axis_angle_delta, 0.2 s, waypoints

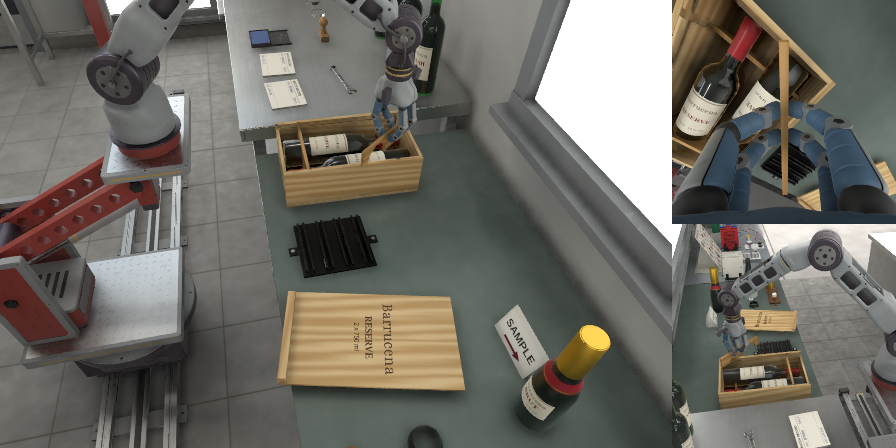R 866 -187 174, 0 0 -100, 64 -77 0, 1, tips 18 -8 145, 18 9 146, -18 8 146, -18 -8 146. Base. Camera 532 -1069 835, 15 67 -73, 98 -21 1

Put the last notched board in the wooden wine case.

position: 0.9 3.8 0.3; rotation: 0.02 -0.03 1.00 19.5; gripper: 0.0; thumb: 0.0 3.2 -2.2; index: 0.0 -4.4 -3.6; middle: 0.0 -4.7 -3.8; ring: 0.0 4.5 -3.6
base: 0.0 0.0 0.0
